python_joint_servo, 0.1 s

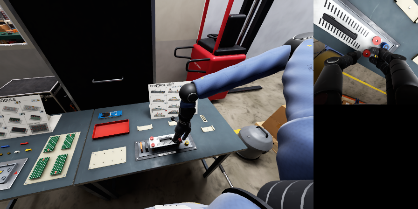R joints 103 48 -124 137 -68 -11 -127, 493 -247 110, 0 0 -100, 51 -86 0, 21, tips 0 -23 176, 15 21 178, -15 21 178. Torso joints 813. Base. Head -12 43. Camera 138 -24 784, 71 -14 -68, -20 -98 0
arm.servo_j([1.800, 0.841, -2.156, 2.397, -1.180, -0.194, -2.208])
arm.gripper.move(0.021)
arm.move_thumb(0.000, -0.023, 0.176)
arm.move_index(0.015, 0.021, 0.178)
arm.move_middle(-0.015, 0.021, 0.178)
torso.move(0.813)
base.move(0.000, 0.000, 0.000)
head.move(-0.201, 0.749)

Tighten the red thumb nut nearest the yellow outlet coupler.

arm.servo_j([1.805, 0.834, -2.175, 2.394, -1.165, -0.200, -2.209])
arm.move_middle(-0.015, 0.020, 0.178)
torso.move(0.810)
head.move(-0.204, 0.750)
